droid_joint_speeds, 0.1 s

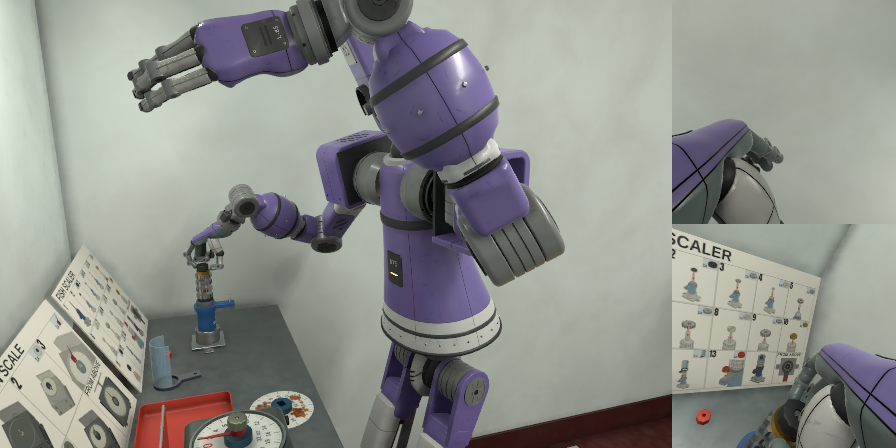R joints -4 46 28 128 29 -93 55, 347 -448 216, 11 9 -99, 66 -75 1, 23, tips 18 22 106, 17 77 108, 6 43 74, -10 41 66. L joints 98 56 -30 91 -95 78 -101, 507 247 677, 32 -86 -40, -93 -36 3, 96, tips 15 12 123, 21 -106 124, 4 -106 125, -13 -107 122. Torso joints 529. Base. Camera 639 832 648, -46 -85 -24, -88 48 -1

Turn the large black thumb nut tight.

[-0.23, -0.09, 0.32, 0.03, 0.10, 0.07, -0.19, 0.77, 0.000, 0.000, 0.000, 0.004, -0.011, -0.002, 0.000, 0.000, 0.000, 0.000, 0.000, 0.000, -0.01, 0.02, 0.02, 0.00, 0.02, 0.00, -0.02, 0.00, 0.000, 0.000, 0.000, 0.000, 0.000, 0.000, 0.000, 0.000, 0.000, 0.000, 0.000, 0.000, 0.000, 0.000, 0.000, 0.00]
